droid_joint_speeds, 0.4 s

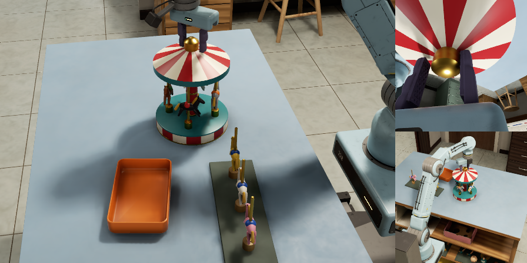R joints 0 29 -18 68 -22 101 83, 602 -104 1048, 0 1 -100, 75 -66 0, 42. Torso joints 389. Camera 749 939 1622, -13 -77 -62, -99 17 0

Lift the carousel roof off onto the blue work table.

[-0.02, -0.01, -0.02, 0.01, 0.01, -0.01, 0.10, 0.66, 0.000]
